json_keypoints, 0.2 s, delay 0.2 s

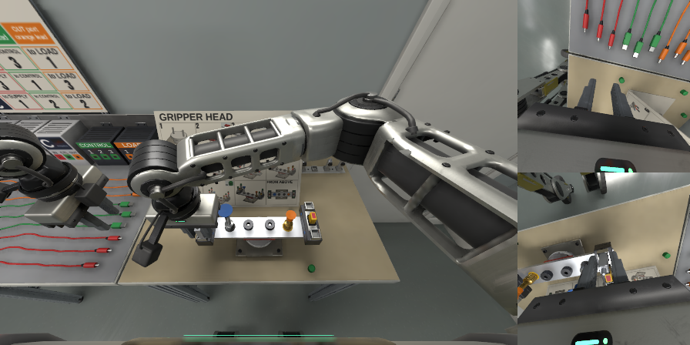R 272 131 984, 1 0 -100, -1 100 0, 24. L 301 350 992, 0 0 -100, 100 1 0, 29. Base. Head 0 49. Camera 118 0 1360, 66 0 -75, 0 -100 0
{"right": {"points": [270.8, 130.4, 1104.4, 272.0, 108.4, 984.4, 271.7, 152.7, 984.4]}, "left": {"points": [300.9, 350.1, 1111.7, 325.8, 350.1, 991.8, 276.9, 349.7, 991.6]}, "base": [0.0, 0.0, 0.000], "head": [0.000, 0.851]}

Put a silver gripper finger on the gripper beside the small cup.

{"right": {"points": [276.7, 123.7, 1147.0, 277.1, 101.7, 1027.0, 277.4, 146.0, 1027.0]}, "head": [0.000, 0.850]}
